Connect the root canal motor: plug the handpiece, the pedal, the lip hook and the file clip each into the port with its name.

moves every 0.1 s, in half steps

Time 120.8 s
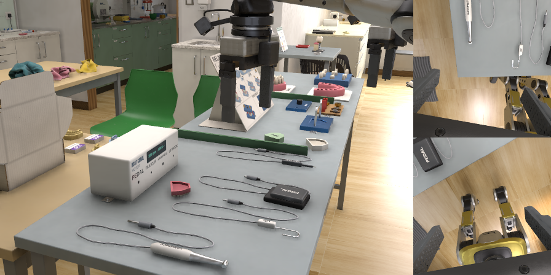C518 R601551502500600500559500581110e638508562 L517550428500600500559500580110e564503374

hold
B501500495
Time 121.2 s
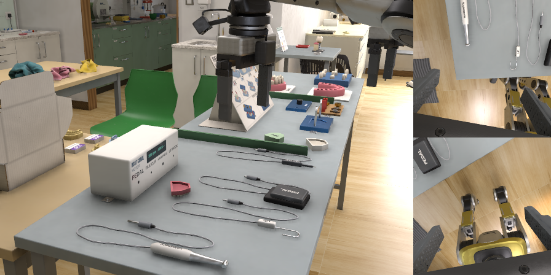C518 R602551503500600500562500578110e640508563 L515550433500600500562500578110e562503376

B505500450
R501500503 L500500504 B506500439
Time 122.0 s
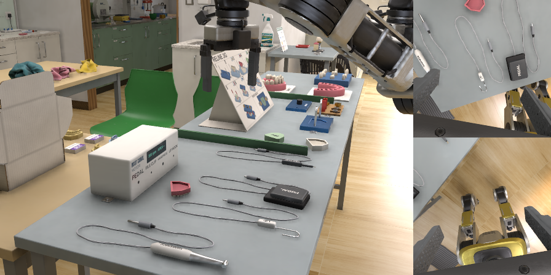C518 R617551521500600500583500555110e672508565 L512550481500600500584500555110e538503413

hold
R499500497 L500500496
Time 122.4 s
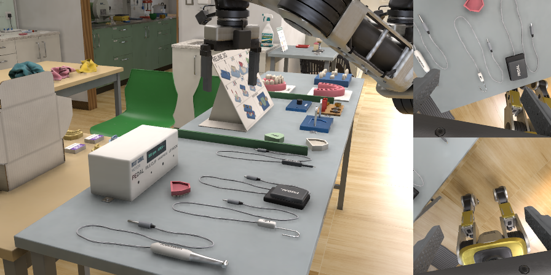C518 R617551520500600500583500555110e672508565 L512550481500600500584500555110e538503413

hold
L488518493501494503494
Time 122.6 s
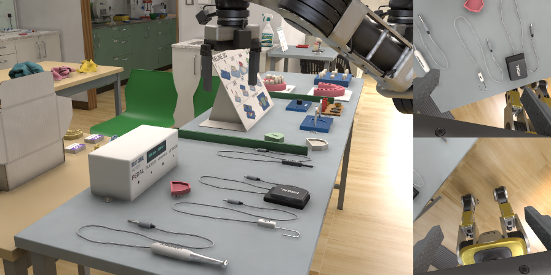C518 R617551520500600500583500555110e672508565 L512550481500600500583500555107e538503413

L476538484504490506482
L463558474508484507500
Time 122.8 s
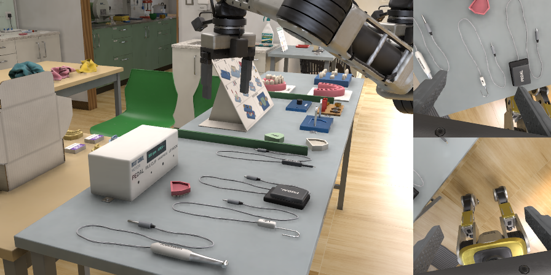C518 R617551520500600500583500555110e672508565 L510554479498600501581501558092e537506411

L453570468509478510489
L448578464510476513500
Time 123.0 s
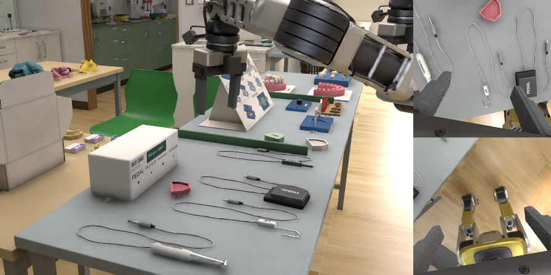C518 R617551520500600500583500555110e672508565 L503564475493600505575502566081e535513407

L448578464510478513488
L455572468508480512500e498574469
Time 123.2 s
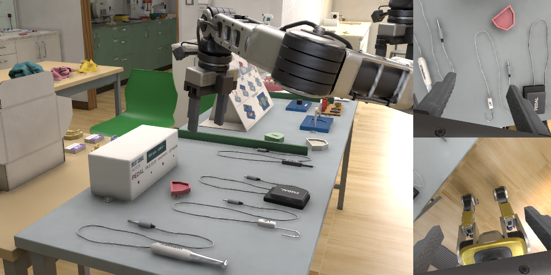C518 R617551520500600500583500555110e672508565 L498572471488599509569502572069e534524402

L460564475507482509500e509522478
L461562473507482509488
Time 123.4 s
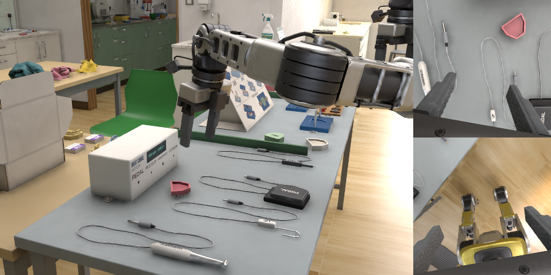C518 R617551520500600500583500555110e672508565 L493579469484598510564502577057e535527399

L455570467506478511500
L449578462508476512488
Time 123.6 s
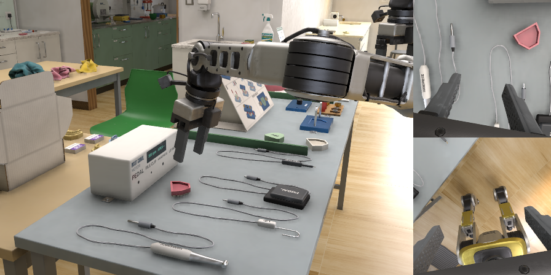C518 R617551520500600500583500555110e673508565 L488587465479597511557503582045e537525398

L447580461508476512500
L449576462510478513489
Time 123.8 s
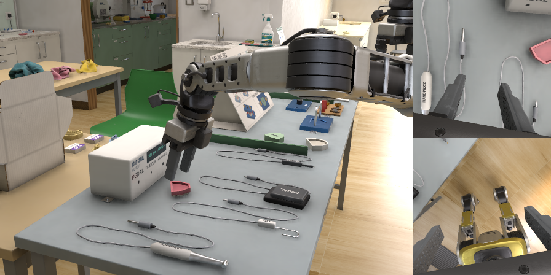C518 R617551520500600500583500555110e672508565 L484593462475596512552502586045e537525397

L452574465508478512500
L456564469507480509496
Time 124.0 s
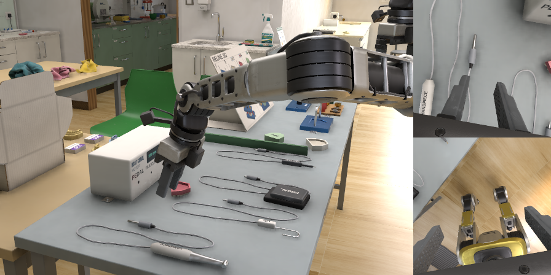C518 R617551520500600500583500555110e672508565 L478601458470594513544501590034e537526397

L470548477506486507500
L480528485504492506500
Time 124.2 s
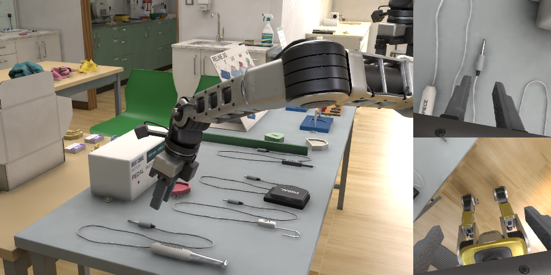C518 R617551520500600500583500555110e672508565 L475607455467593514539500592030e536527398

L492512494
hold
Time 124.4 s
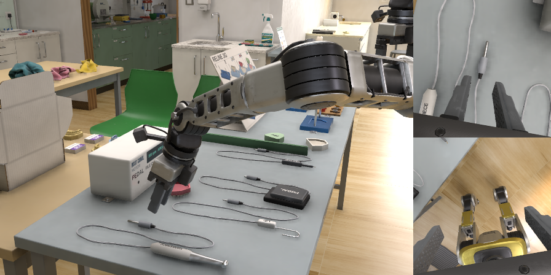C518 R617551520500600500583500555110e672508565 L474609455466593514538500593030e536528398

L500500500
hold
L497506501500498500494
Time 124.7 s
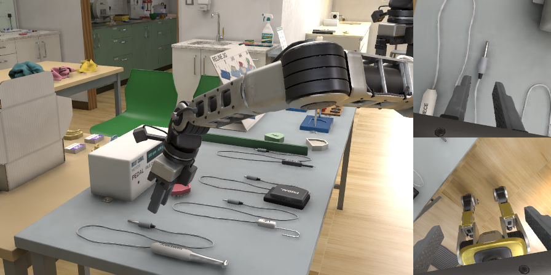C518 R617551520500600500583500555110e672508565 L474609455465593514538500593030e536528398

L488522504
L479538509
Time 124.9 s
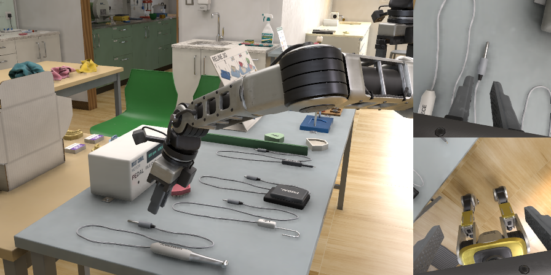C518 R617551520500600500583500555110e672508565 L473610455465593514537500593024e535530398

L475548509
L477546508
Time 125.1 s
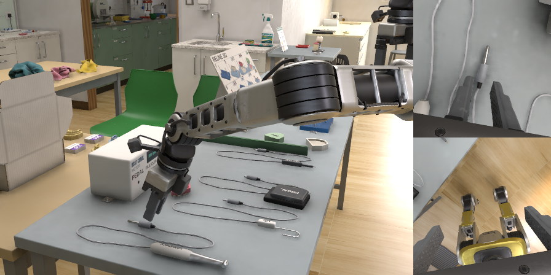C518 R617551520500600500583500555110e672508565 L470616456466593514537500593024e533536400

L482538506
L490526504
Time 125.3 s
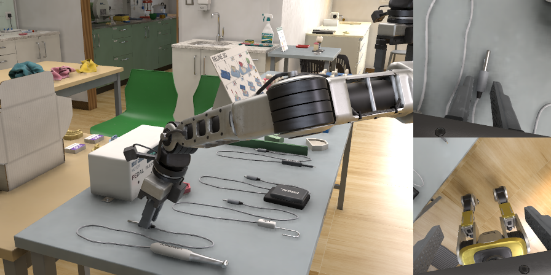C518 R617551520500600500583500555110e672508565 L468620457466593514537500593024e532541401

L495512502
hold
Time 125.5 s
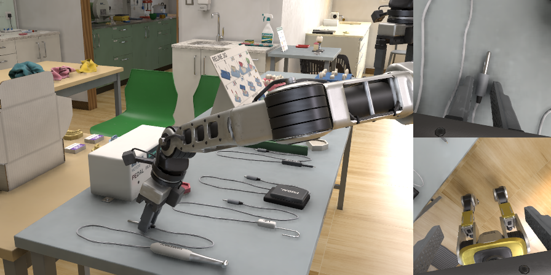C518 R617551520500600500583500555110e672508565 L467622457466593514537500593024e532542402

hold
L500500500500500500476
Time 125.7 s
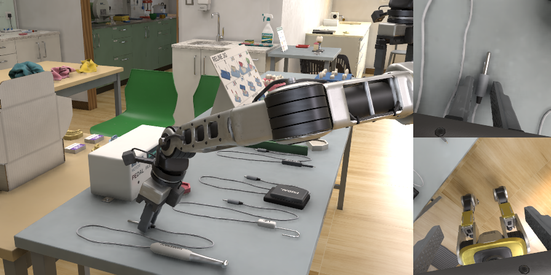C518 R617551520500600500583500555110e672508565 L467622457465593514537500593024e532542402

hold
hold
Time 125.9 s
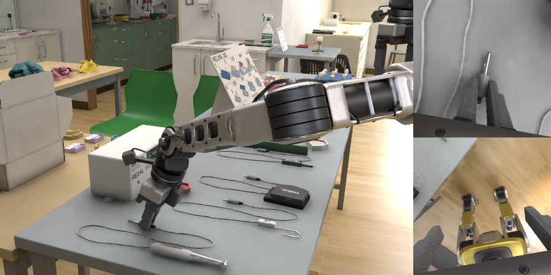C518 R617551520500600500583500555110e672508565 L467622457465593514537500593012e532542402

hold
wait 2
L500476500
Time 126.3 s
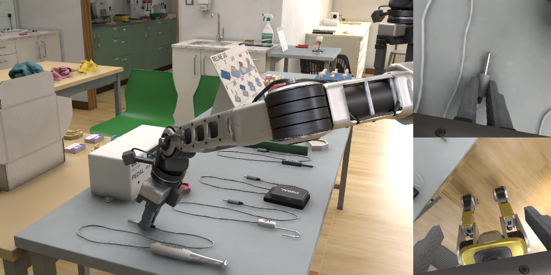C518 R617551520500600500583500555110e672508565 L467622457465593514537500593012e532542402

L502450505
L508434527
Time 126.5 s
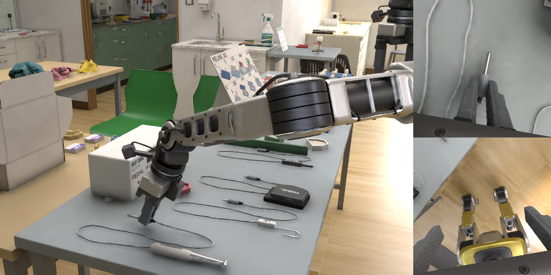C518 R617551520500600500583500555110e672508565 L467617457465593514537500593012e533539401

L516436550
L525460577
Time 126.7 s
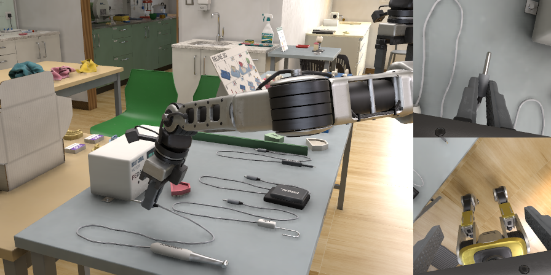C518 R617551520500600500583500555110e672508565 L469610463465593514537500593012e532540401

L530486595
L534500602
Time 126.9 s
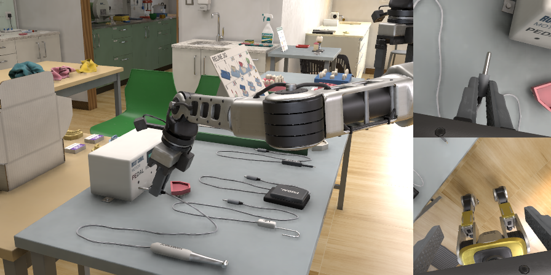C518 R617551520500600500583500555110e672508565 L473608473466593514537500593012e531547405

L534500602
L535500605
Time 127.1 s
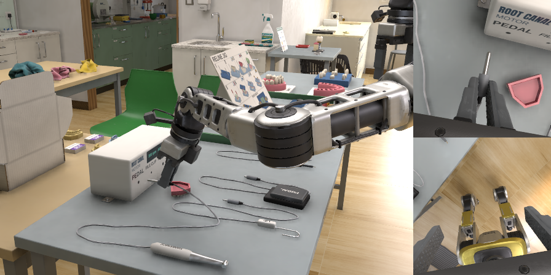C518 R617551520500600500583500555110e672508565 L476608484466593514537500593012e529556412

L535502605
L534502602
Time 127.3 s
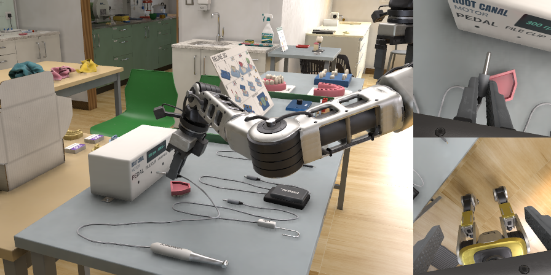C518 R617551520500600500583500555110e672508565 L480608495466593514537500593012e528563421

L534504601
L529510598
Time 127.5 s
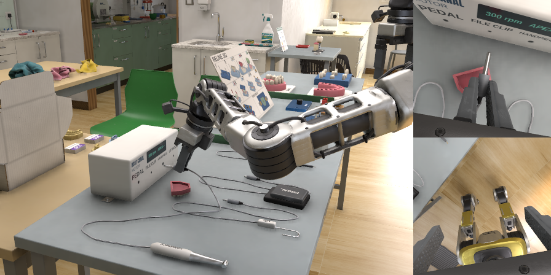C518 R617551520500600500583500555110e672508565 L484608506466593514537500593012e528568431

L522518589
L508524564
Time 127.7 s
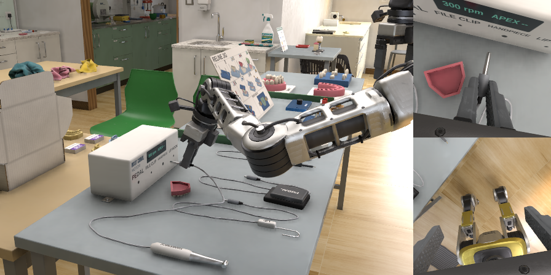C518 R617551520500600500583500555110e672508565 L487610516466593513537500593012e528571441

L497526538
L496518516502502501500
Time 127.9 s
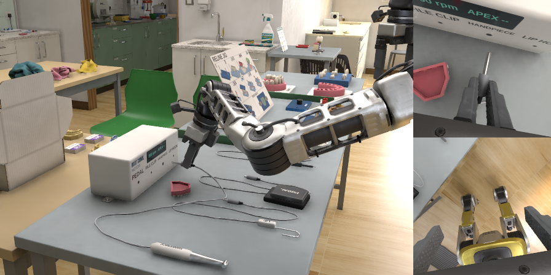C518 R617551520500600500583500555110e672508565 L487613520466593513537500593012e529572445

hold
hold
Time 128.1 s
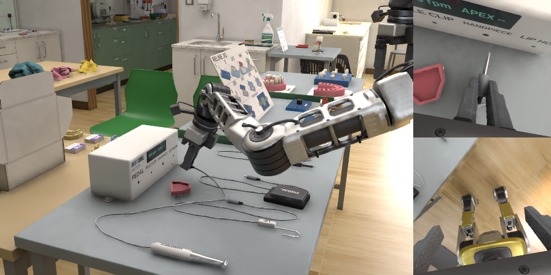C518 R617551520500600500583500555110e672508565 L487614521465593514538500593012e529572446

L500500500
hold
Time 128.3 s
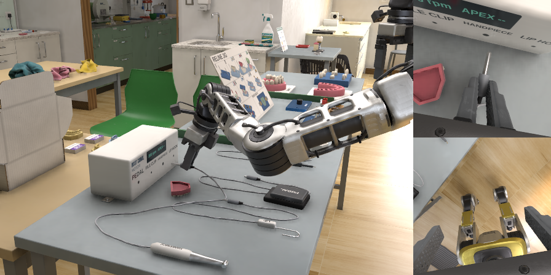C518 R617551520500600500583500555110e672508565 L487614521465593514538500593012e529572445

L491500496
L481500494498498499500
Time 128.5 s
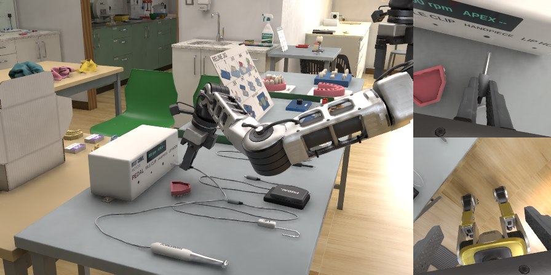C518 R617551520500600500583500555110e672508565 L485614520465593514538500593012e529572445

L476500496
L478500502
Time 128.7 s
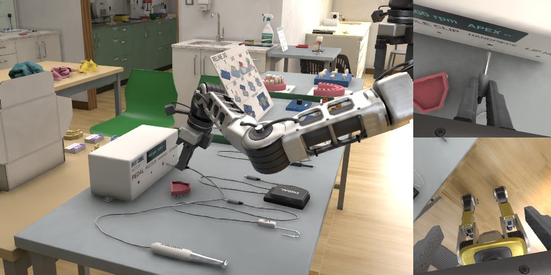C518 R617551520500600500583500555110e672508565 L483614520466593513537500593012e529572447

L478500506
L477500510
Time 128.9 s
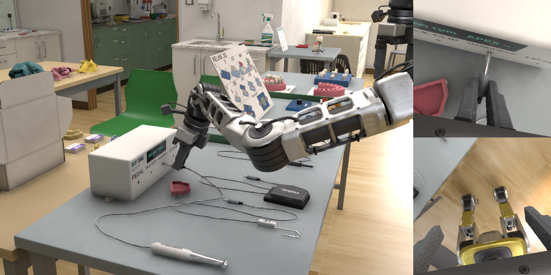C518 R617551520500600500583500555110e672508565 L480614521466593513537500593012e529571448

L475500509
L475500509
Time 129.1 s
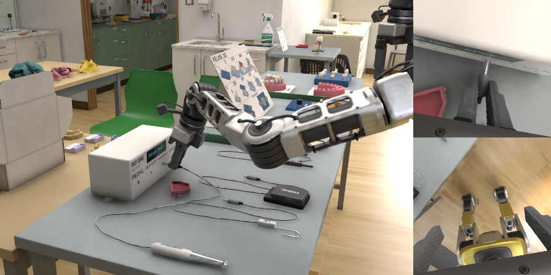C518 R617551520500600500583500555110e672508565 L478614522466593513537500593012e529571451

L474500511
L469500511501500503500
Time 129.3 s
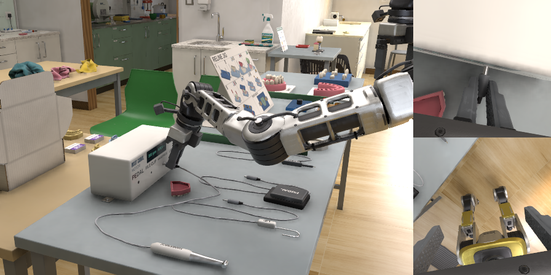C518 R617550520500600500583500555110e672508565 L476614523467594512537501593012e529570453

L467500512
L462500513
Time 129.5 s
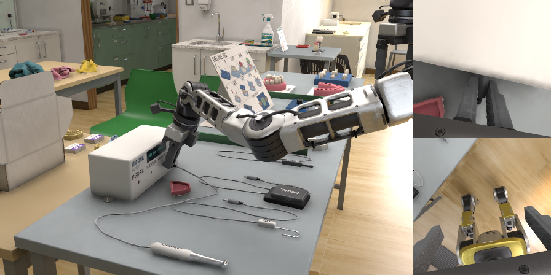C518 R617551520500600500583500555110e673508565 L474614524467594512537501593012e530569455

L472500510
hold
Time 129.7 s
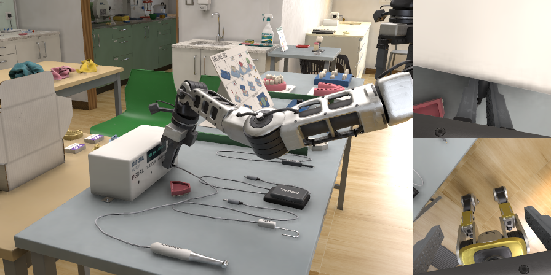C518 R618550520500600500583500555110e672508565 L474614524468594512537501593012e530568457

hold
L488500504
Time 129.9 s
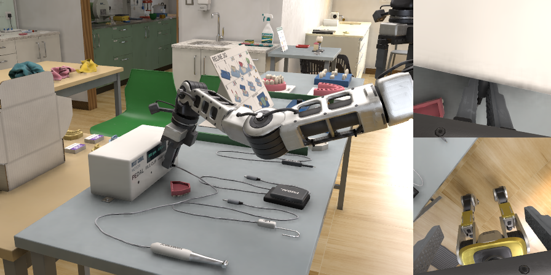C518 R617550520500600500583500555110e672508565 L474614524468594512537501593012e530568457

L497500501
L500500500
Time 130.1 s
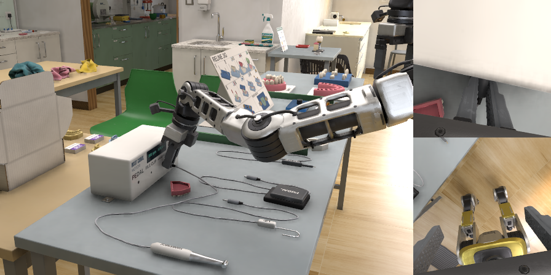C518 R617551520500600500583500555110e672508565 L474614524467593513537501593012e530569455

L503500499
hold
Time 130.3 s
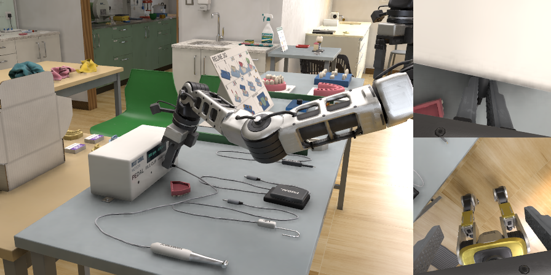C518 R617551520500600500583500555110e672508565 L474614524466593513537500593012e529569455

hold
L502500501502500501517
